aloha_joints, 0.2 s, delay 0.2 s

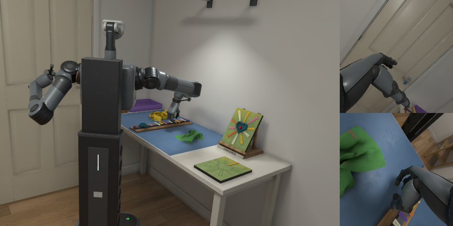R joints 36 72 -48 75 -84 81 41, 519 -384 84, 37 -16 -92, -71 59 -39, 11, tips 17 27 108, 26 66 109, 6 43 75, -13 40 66. L joints -51 15 46 141 -95 22 -134, 365 421 381, 91 -40 -12, -41 -90 -11, 96, tips 17 13 122, 29 -106 123, 6 -107 125, -18 -107 121. Torso joints 682. Camera -1472 -352 683, 96 0 -27, 3 -100 8
[-0.883, 0.264, 0.810, 2.459, -1.654, 0.387, -2.332, 1.00, 0.017, 0.013, 0.122, 0.029, -0.106, 0.123, 0.006, -0.107, 0.125, -0.018, -0.107, 0.121, 0.633, 1.259, -0.840, 1.310, -1.463, 1.413, 0.723, 0.12, 0.017, 0.027, 0.108, 0.026, 0.066, 0.109, 0.006, 0.043, 0.075, -0.013, 0.040, 0.066, 0.682]

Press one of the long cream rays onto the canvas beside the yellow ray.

[-0.885, 0.261, 0.809, 2.461, -1.648, 0.386, -2.338, 1.00, 0.017, 0.013, 0.122, 0.029, -0.106, 0.124, 0.006, -0.107, 0.125, -0.018, -0.107, 0.121, 0.850, 0.863, -0.907, 0.812, -1.343, 1.624, 0.925, 0.12, 0.017, 0.027, 0.108, 0.026, 0.065, 0.109, 0.006, 0.044, 0.075, -0.013, 0.040, 0.066, 0.682]
